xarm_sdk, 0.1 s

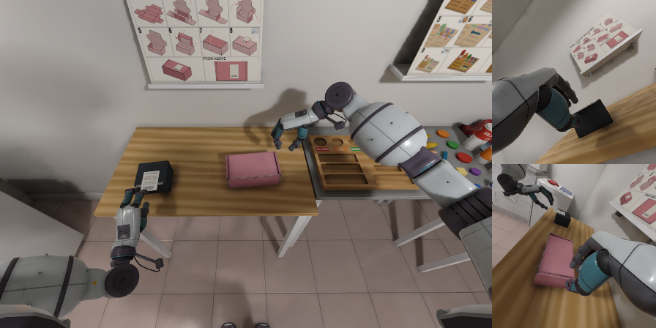R 668 -152 152, -7 15 -99, 18 98 13, 28, tips 22 31 153, 30 80 155, 6 78 155. L 465 364 86, 87 13 -47, -47 -7 -88, 30, tips 21 -32 153, 30 -83 155, 6 -84 155. Base. Head 0 52. Camera 131 0 719, 62 0 -79, 0 -100 0
right.set_servo_cartesian([668.2, -151.9, 152.4, 172.4, -5.2, 170.4])
right.set_gripper_position(197)
right.move_thumb(21.6, 31.0, 153.5)
right.move_index(29.7, 80.1, 154.9)
right.move_middle(5.7, 77.8, 154.8)
left.set_servo_cartesian([464.8, 363.8, 86.1, -118.2, 0.0, -81.8])
left.set_gripper_position(217)
left.move_thumb(21.0, -32.4, 153.3)
left.move_index(29.5, -82.8, 155.1)
left.move_middle(6.0, -83.5, 155.0)
base.move(0.0, 0.0, 0.0)
head.move(0.0, 52.0)

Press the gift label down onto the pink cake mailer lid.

right.set_servo_cartesian([673.0, -146.0, 155.9, 174.8, -1.8, 179.6])
right.set_gripper_position(134)
right.move_thumb(21.5, 37.4, 153.4)
right.move_index(29.8, 75.6, 154.5)
right.move_middle(5.6, 75.2, 154.3)
left.set_servo_cartesian([468.3, 364.1, 83.8, -118.5, 0.2, -81.5])
left.set_gripper_position(212)
left.move_thumb(20.9, -33.2, 153.5)
base.move(-0.1, 0.0, 0.0)
head.move(-0.1, 52.0)
